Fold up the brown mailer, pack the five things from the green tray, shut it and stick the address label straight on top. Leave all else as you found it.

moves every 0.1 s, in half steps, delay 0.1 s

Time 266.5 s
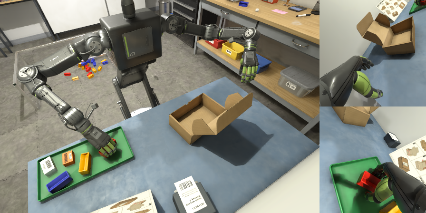C548 R429676347499600500590500456051t515514624i521580625m504580625r488581621l472582610e348609399 L609647438497598483517517597080t515501624i521406626m504405625r487405621l472404606e575624527

Rt500510500i500488500m500488500r500488500l500490499
Rt500509500i500495500m500490500r500493500l500490500
Rt500504500i500495500m500495500r500495500l500495500
Rt500503500i500496500m500497500r500496500l500496500
Ri500498500r500494500l500495500
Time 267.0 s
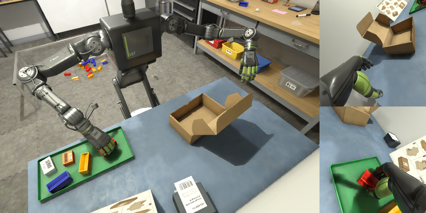C548 R429676347499600500590500456023t515528624i521566625m504565625r488566622l472568609e348609399 L609647438497598483517517597080t515501624i521406626m504405625r487405621l472404606e575624527

Rt501511497i500496498m500498499l500495500
Rt501519494i500492497m500496498l501499500
Rt501520493i500491497m500496498l501498499
Rt500515495i500490498m500496499r500499500l501497499
Rm500498500l501497499
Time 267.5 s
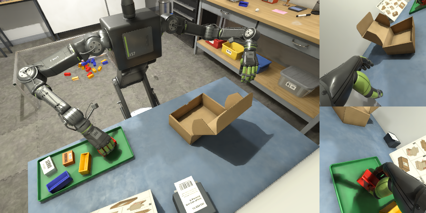C548 R429676347499600500590500456013t516534622i521564624m504560623r488561622l472566609e348609399 L609647438497598483517517597080t515501624i521406626m504405625r487405621l472404606e575624527

Rt500512496
Ri499489497
Rl501498500
hold
hold
R500480500
